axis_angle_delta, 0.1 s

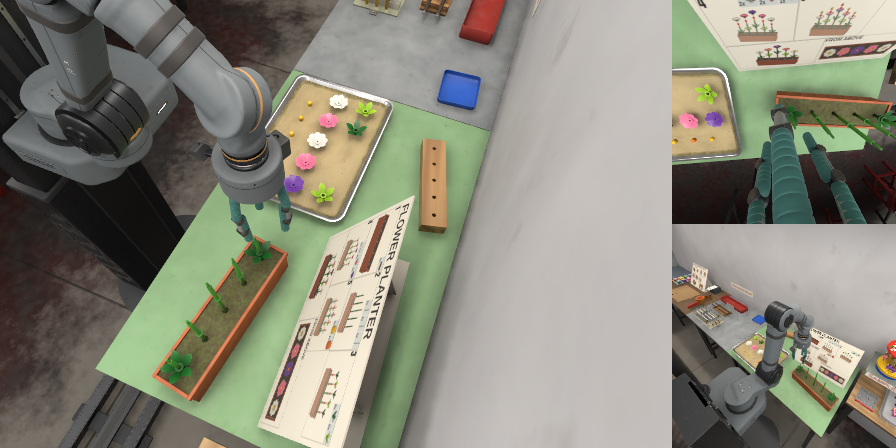R 473 -51 201, 0 0 -100, 65 -76 0, 63. Base. Camera 715 -353 871, -15 45 -88, 93 37 3

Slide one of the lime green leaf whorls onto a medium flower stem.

position: 0.7 4.6 -2.5; rotation: 0.00 0.00 1.00 1.0
base: 0.0 0.0 0.0
